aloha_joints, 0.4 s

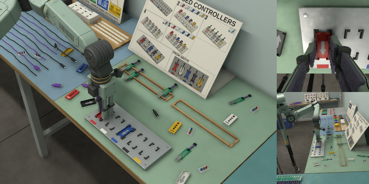R joints 3 108 96 114 75 77 -91, 451 -386 36, 0 0 -100, -40 -92 0, 23. Torso joints 605. Base. Camera -350 -854 1006, 66 28 -69, 39 -92 0
[0.045, 1.886, 1.673, 1.997, 1.317, 1.350, -1.586, 0.19, 0.605, 0.000, 0.000, 0.000]

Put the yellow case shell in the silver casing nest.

[0.046, 1.888, 1.671, 1.995, 1.314, 1.352, -1.586, 0.32, 0.605, 0.000, 0.000, 0.000]
